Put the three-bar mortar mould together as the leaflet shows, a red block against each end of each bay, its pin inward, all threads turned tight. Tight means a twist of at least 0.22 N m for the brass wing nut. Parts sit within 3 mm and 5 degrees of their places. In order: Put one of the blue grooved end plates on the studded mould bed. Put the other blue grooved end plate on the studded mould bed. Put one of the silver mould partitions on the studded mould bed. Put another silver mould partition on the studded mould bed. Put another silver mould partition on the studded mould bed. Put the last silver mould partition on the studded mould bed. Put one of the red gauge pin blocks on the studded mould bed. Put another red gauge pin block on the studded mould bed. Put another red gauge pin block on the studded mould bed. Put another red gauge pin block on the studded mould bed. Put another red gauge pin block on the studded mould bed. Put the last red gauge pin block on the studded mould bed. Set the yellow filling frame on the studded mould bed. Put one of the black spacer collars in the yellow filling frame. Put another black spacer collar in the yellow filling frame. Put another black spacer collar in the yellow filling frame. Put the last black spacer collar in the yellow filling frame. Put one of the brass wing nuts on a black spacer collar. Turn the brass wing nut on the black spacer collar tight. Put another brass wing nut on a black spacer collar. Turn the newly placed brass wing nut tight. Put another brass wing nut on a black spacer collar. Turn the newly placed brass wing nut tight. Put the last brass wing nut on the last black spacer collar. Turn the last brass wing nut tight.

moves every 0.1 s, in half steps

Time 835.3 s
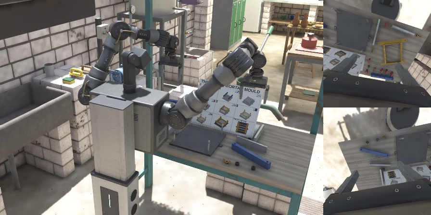C526 R617679643500600500410500544110e580611591 L514679722500600500410500544110e445602695

hold
R500496500 L500496500
R500488500e500490500 L500490500e500490500
R498478501e502478499 L498478501e500476500
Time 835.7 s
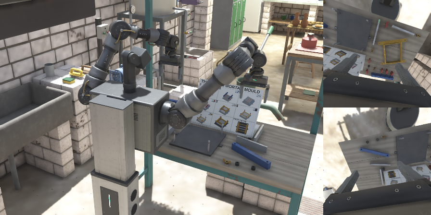C526 R617678643500600500410500544110e580610591 L514678722500600500410500544110e446602695

R498468501e501466498 L498468501e500464500
R498458499e500458500 L498458499e500460500
R499448498e495452504 L499450498e499456498
R500446500e495452504 L500446500e499456496
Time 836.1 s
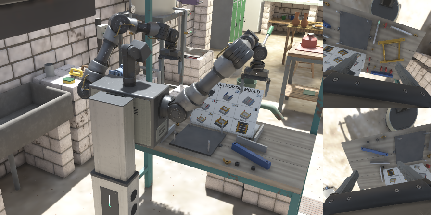C526 R617668643500600500410500544110e580602591 L514668722500600500410500544110e445594695

R500450500e497454503 L500450500e499456496
R500456500e499456502 L500456500e500458500
R500460500e502458499 L500460500e501458502
R500460500e502458499 L500460500e501458502
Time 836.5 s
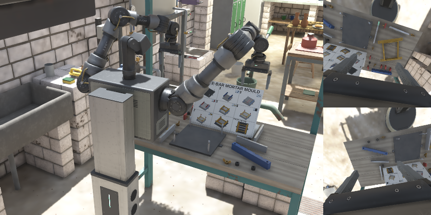C526 R617659643500600500410500544110e579592592 L514658722500600500410500544110e445585694

R500458500e500458500 L500456500e500456500
R498456501e498456501 L498456501e499458498
R498456501e500458500 L498456501e500458500
R500460500e502460499 L498462501e501458502
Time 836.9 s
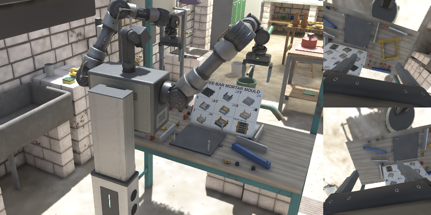C526 R617651643500600500410500544110e579583592 L514650722500600500410500544110e445576694

R500460500e502458499 L500460500e501458502
R500458500e502458499 L500458500e500458500
R500456500e500458500 L500456500e500456500
R500456500e500456500 L500456500e500456500
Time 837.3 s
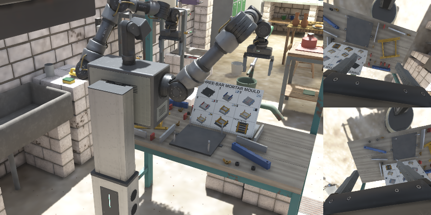C526 R617641643500600500410500544110e579574592 L514640722500600500410500544110e445567694

R498454501e500456500 L500454500e500456500
R498456501e500458500 L498458501e500456500
R500458500e500458500 L498458501e500458500
R500458500e500458500 L500456500e500458500
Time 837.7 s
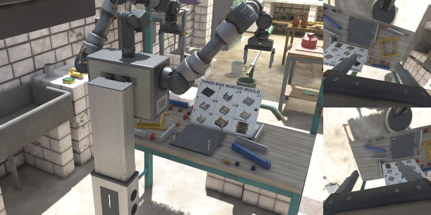C526 R617632643500600500410500544110e579565592 L514632722500600500410500544110e445557694

R500462500e501460498 L500462500e501458502
R499472498e507464494 L500472500e502460506
R499484498e507478494 L500484500e501474504
R498494501
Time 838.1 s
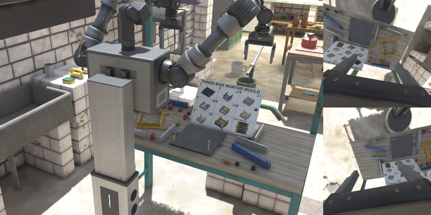C526 R617627643500600500410500544110e580558591 L514626722500600500410500544110e446550695

hold
hold
L498498501
hold
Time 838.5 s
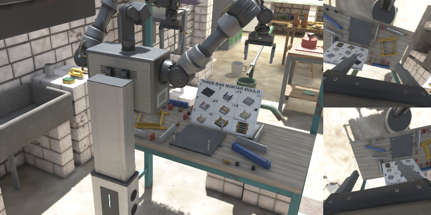C526 R617627643500600500410500544110e580558591 L514626722500600500410500544110e446550695

hold
R500498500 B501500496
B502500485
B503500471
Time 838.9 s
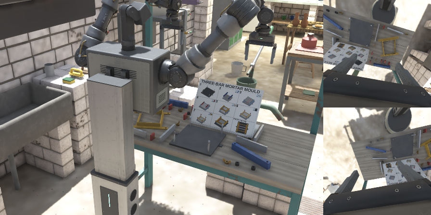C526 R617626639500600500412500547110e580558589 L516626721500600500412500547110e447550695

R501500496 L503500497 B504500458
R502500493 L505498495 B506500447
R502500493 B508500437
B508499431
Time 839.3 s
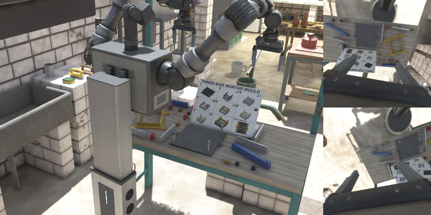C526 R619626614500600500421500561110e574558573 L534626711500600500421500561110e460550698

B508499428
R498498499 B509499426
B509499427
B508499431
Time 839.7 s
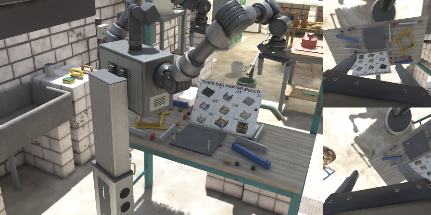C526 R615626581500600500436500577110e562558551 L554626695500600500436500577110e478550699

B507499437
B506500445
R499498502 B505500455
R499498504 B504500467
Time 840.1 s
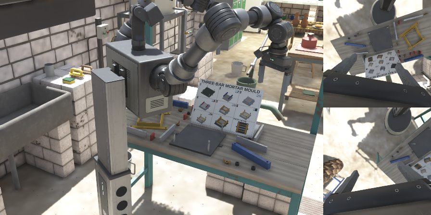C526 R608626558500600500449500586110e550558536 L565626681500600500449500586110e492550696

R500498506 B502500480
L497500505
R500498506 L497500505
hold
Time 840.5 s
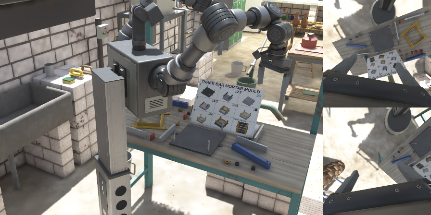C526 R607626556500600500451500587110e547558534 L567626679500600500451500587110e495550695

hold
hold
hold
L495516518500492500460
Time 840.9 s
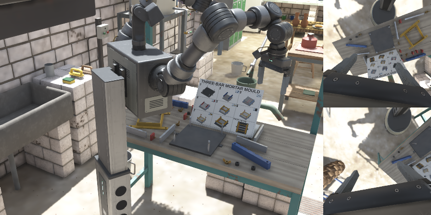C526 R607626556500600500451500587110e547558534 L566626679500600500451500587110e495550696

L487534541500482500460
L478550564500472500460
L474560578500466500460e501508570
L472568585500462500460e507520593
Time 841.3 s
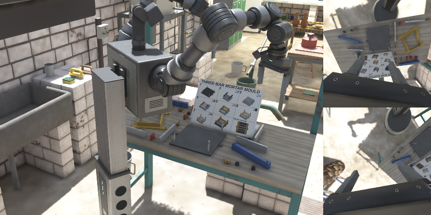C526 R607626556500600500451500587110e547558534 L562637693500600500434500575060e495550706

L472570585500462500467e509528599
L474572584500460500500e509534599
L474570584500460500500e506540598
L472572585500462500500e506548602
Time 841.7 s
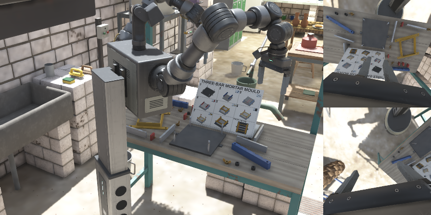C526 R607626556500600500451500587110e547558534 L556652711500600499415501553034e497557727

L470572585502462499500e503556601
L472570585502462499500e500562598
L471570583500462500500e495570595
L472572585500460500500e490576592
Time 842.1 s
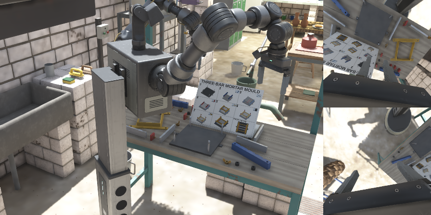C526 R607626556500600500451500587110e547558534 L550668728500600499404500527034e496571749

L473572582500462500500e486574583
L472572585500462500500e480576578
L473572582502462499500e478576569
L473572582502462499500e474578563
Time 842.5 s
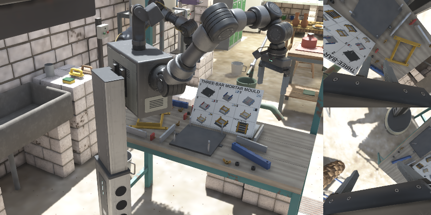C526 R607626556500600500451500587110e547558534 L545683746500600500400500499034e492587765

L473572582500462500500e471580560
L471572583500462500500
L473572582502462499500
L475572582502462499500e469568538
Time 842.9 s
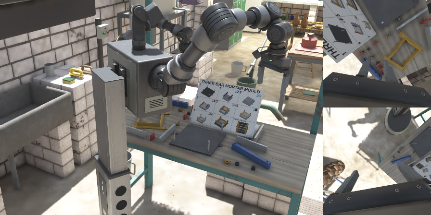C526 R607626556500600500451500587110e547558534 L540697761500600500403500475034e486601776

L473572582500462500500e467570536
L471574583500462500500
L475572582502462499500
L473576582502462499500e478560519
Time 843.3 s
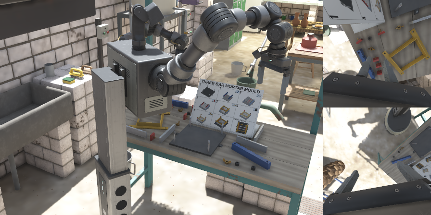C526 R607626556500600500451500587110e547558534 L533714781500600500416500446034e480615783

L473574580502464499500e478566517
L473574580500464500500
L474576580499462498500
L476576579501464498500
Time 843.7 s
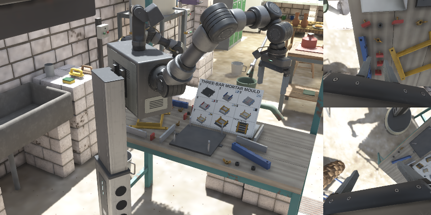C526 R607626556500600500451500587110e547558535 L528728796500600499431499428034e476628785

L474578578502464499500
L477576573502466499500
L481574566502470499500
L487564551502478499500
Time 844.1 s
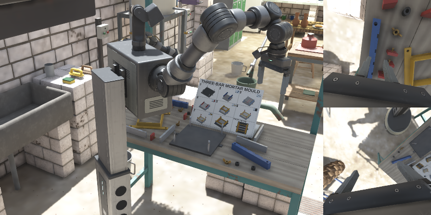C526 R607626556500600500451500587110e547558535 L522746813499600500453500412034e479641784

L493550533499484498500
L496528516
L499508504502498499500
hold
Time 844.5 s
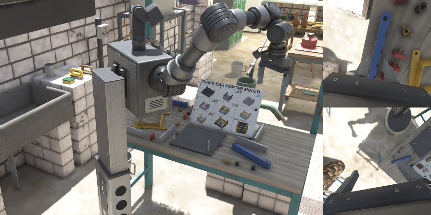C526 R607626556500600500451500587110e547558535 L521751816500600500458500409034e482647782

hold
hold
L501516502
L499534504500498500500
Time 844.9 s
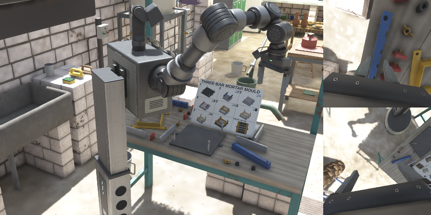C526 R607626556500600500451500587110e547558535 L521753816500600500458500409034e482648782

L499544502
L501544502
L500542500
L499534498
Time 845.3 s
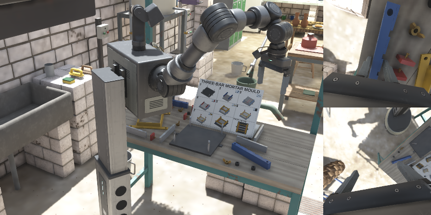C526 R607626556500600500451500587110e547558535 L521762816500600500458500409034e486656778

L500518500
L500506500
hold
hold
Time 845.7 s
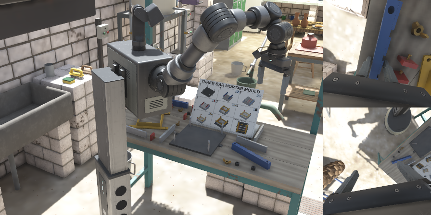C526 R607626556500600500451500587110e547558535 L521764816500600500458500409034e487658777

hold
L500500500500500500466
hold
hold
hold
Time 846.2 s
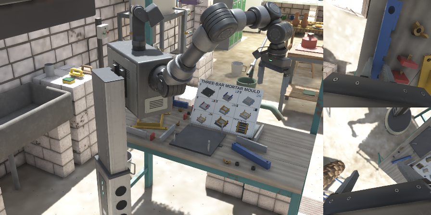C526 R607626556500600500451500587110e547558535 L521764817500600500458500409024e487658777

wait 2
L500492500
L500476500
L500452500
L500426500
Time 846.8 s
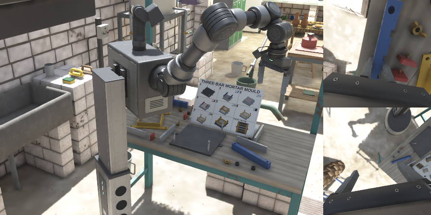C526 R607626557500600500451500587110e547558535 L521762817499600500458500409024e485655779

L500400484499494498500
L495394458499486498500
L493406431499476498500
L488430412500470500500
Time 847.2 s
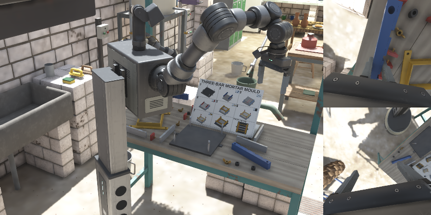C526 R607626557500600500451500587110e547558535 L520744810500600500467500405024e474641786

L489448401499466498500
L492460396499464498500
L496468397499464498500
L498472397498464501500
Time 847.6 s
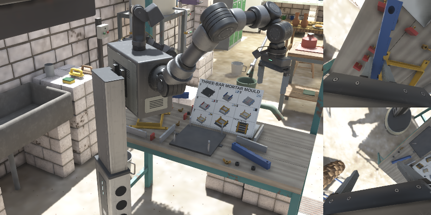C526 R607626557500600500451500587110e547558535 L518737789500600501494501400024e465637788

L501476398498464501500e512498499
L504480395500464500500e524498495
L507482396500466500500e529506492
Re501498496 L507484398498466501500e537506490
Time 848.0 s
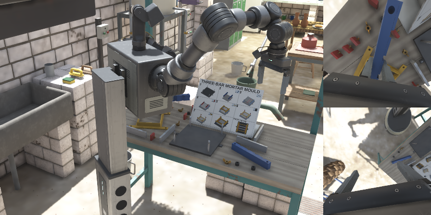C526 R607626557500600500451500587110e547558534 L519735771500600501518501402024e468638787

L510488400498464499500e546504487
L510490400500464500500e557510482
L516488402500466500500e566502477
L520490401498466501500e575500471
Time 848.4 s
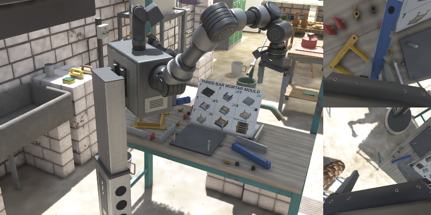C526 R607626557500600500451500587110e547558534 L521734749501600501546500411024e480640784

L520494401498464501500e583490464
L523494402500464500500e588492457
L525496404501464502500e588500451
L527496403501464502500e588508442
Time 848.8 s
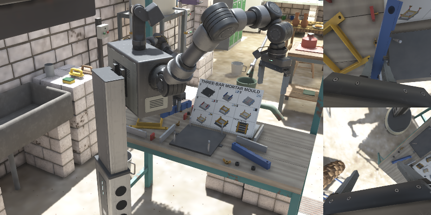C526 R607626557500600500451500587110e547558534 L526735728500600500569500428024e498641775

L530500407500466500500e589494434
L533502408500468500500e585492431
L530504421500472500500e565510436
L524508437500478500500e544522450
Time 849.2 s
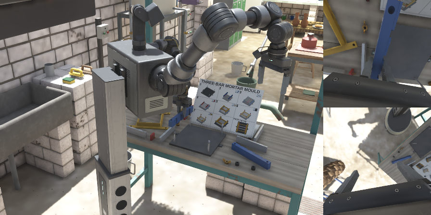C526 R607626556500600500451500587110e547558534 L533738710500600501584501446024e515643761

L514506461498486501500e524518468
L506498484e511500487
L498490499499498498500e503494495
Le500492500
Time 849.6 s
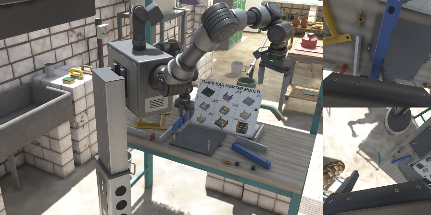C526 R607626556500600500451500587110e547558534 L535740705500600500588500452024e518646756

L498490499
hold
hold
L500494500
